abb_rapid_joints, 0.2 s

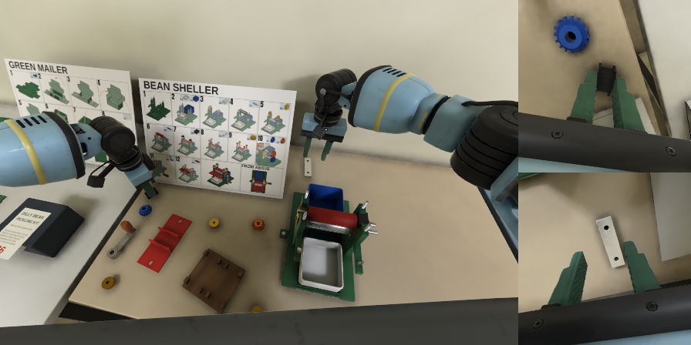R joints 107 23 -96 58 -86 82 -130, 619 -194 880, -7 5 -100, 27 96 3, 43. L joints 108 44 -108 83 89 -69 -10, 552 301 826, 1 0 -100, 77 64 1, 18. Torso joints 440. Base. Head -3 50. Camera 172 -4 1346, 64 -3 -77, -5 -100 0
T_ROB_R: MoveAbsJ [107.0,23.1,-95.7,58.0,-85.5,81.9,-130.1], vmax, fine, tool0;
T_ROB_R: g_MoveTo 42.8;
T_ROB_L: MoveAbsJ [108.2,43.9,-107.6,83.2,88.6,-68.6,-10.4], vmax, fine, tool0;
T_ROB_L: g_MoveTo 18.4;
Set_torso [439.6];
Set_base [0.0,0.0,0.0];
Set_head [-2.8,50.4];

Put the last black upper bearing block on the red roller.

T_ROB_R: MoveAbsJ [107.2,22.2,-97.2,58.6,-89.7,79.0,-133.3], vmax, fine, tool0;
T_ROB_L: g_MoveTo 0.1;
Set_base [0.2,0.0,0.0];
